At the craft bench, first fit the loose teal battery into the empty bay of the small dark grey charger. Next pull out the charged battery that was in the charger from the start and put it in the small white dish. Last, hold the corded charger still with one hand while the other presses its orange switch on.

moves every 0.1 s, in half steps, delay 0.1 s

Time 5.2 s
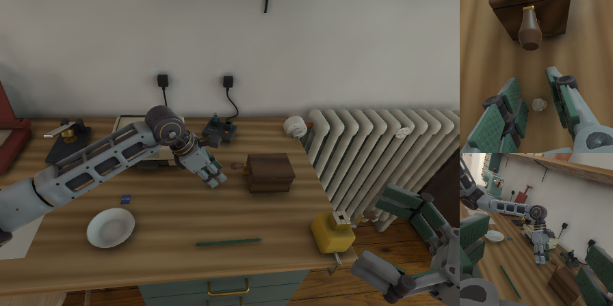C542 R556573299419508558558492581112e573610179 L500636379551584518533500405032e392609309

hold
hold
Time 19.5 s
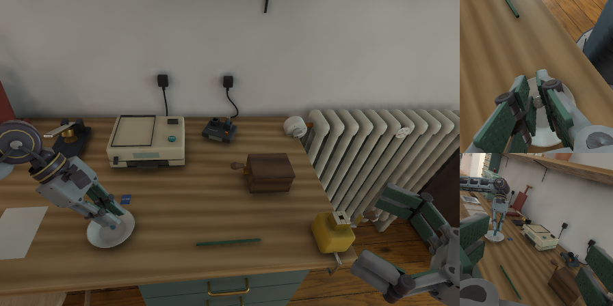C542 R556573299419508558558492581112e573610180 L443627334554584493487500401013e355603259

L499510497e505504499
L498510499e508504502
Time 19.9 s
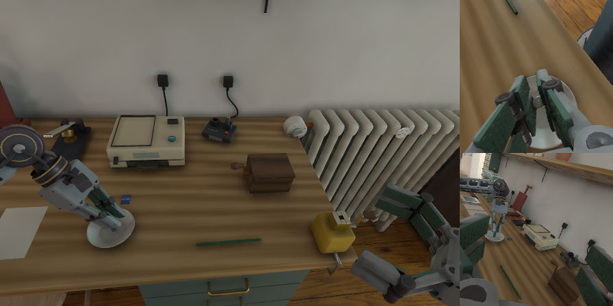C542 R556573299419508558558492581112e573610180 L442630334554584493487500401013e355604258

L499508497e502500501
L499508497e502500501
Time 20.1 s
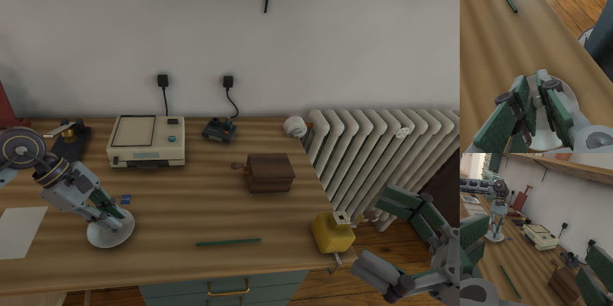C542 R556573299419508558558492581112e573610180 L443631334554584493487500401013e355604258

L499508497e502500501
L499508497e502502501
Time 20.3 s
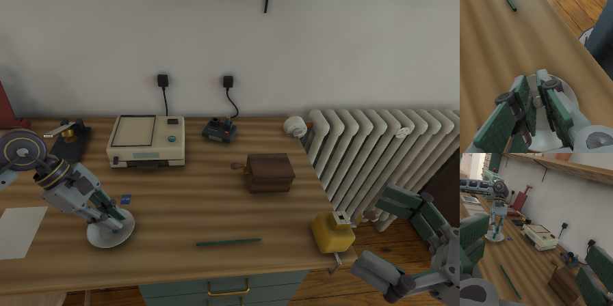C542 R556573299419508558558492581112e573610180 L443632334554584493487500401013e355604257

L498508499e502502501
L499496497
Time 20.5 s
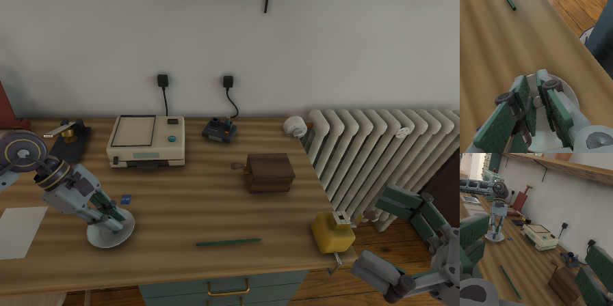C542 R556573299419508558558492581112e573610180 L443632334554584493487500401013e355604257

hold
L500498500
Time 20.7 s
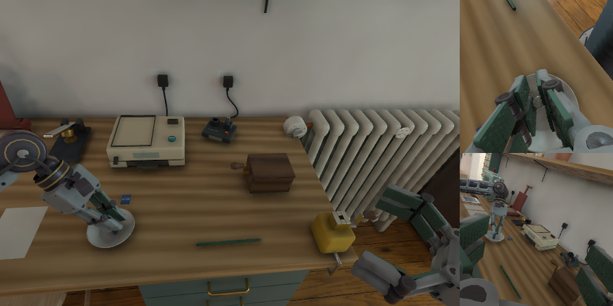C542 R556573299419508558558492581112e573610180 L443632334554584493487500401013e355604257

hold
hold
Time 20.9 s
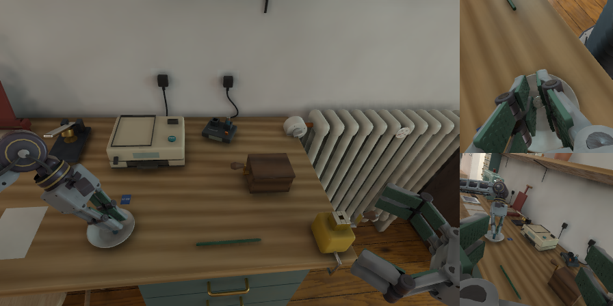C542 R556573299419508558558492581112e573610180 L443632334554584493487500401013e355604257

hold
L499498497502500501515
hold
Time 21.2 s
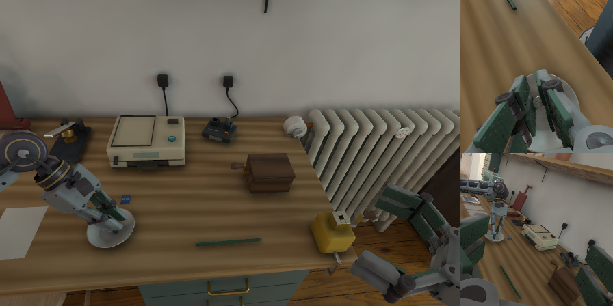C542 R556573299419508558558492581112e573610180 L443632334554584493487500401013e355604257

hold
hold
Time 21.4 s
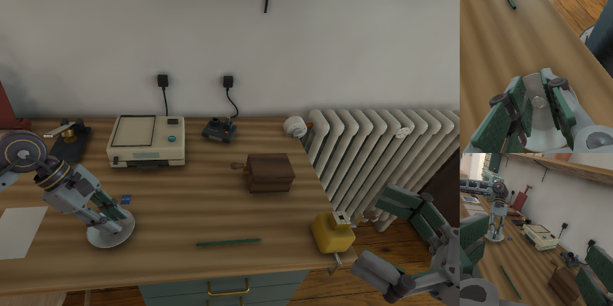C542 R556573299419508558558492581112e573610180 L442633334554584493487500401028e355604257

L499490497
L499472497
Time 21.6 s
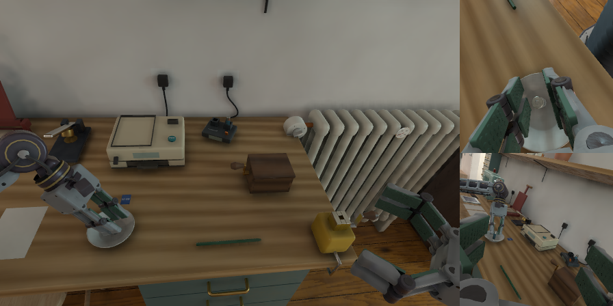C542 R556573299419508558558492581112e573610180 L442632334554584493487500401028e355604257

L499450497
L498430499
